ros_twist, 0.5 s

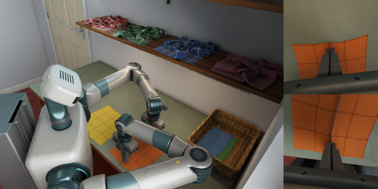R 287 68 793, 0 0 -100, 58 -82 0, 2. L 454 178 793, 0 0 -100, 57 -82 0, 2. Base. Camera 208 -545 1647, 20 79 -58, 98 -21 4

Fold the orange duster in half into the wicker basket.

right_twist: {linear: {x: -0.001, y: 0.000, z: 0.055}, angular: {x: 0.01, y: -0.01, z: 0.00}}
right_gripper: {position: 0.000}
left_twist: {linear: {x: -0.001, y: 0.000, z: 0.058}, angular: {x: 0.00, y: 0.00, z: 0.00}}
left_gripper: {position: 0.000}
cmd_vel: {linear: {x: 0.000, y: 0.000}, angular: {z: 0.000}}
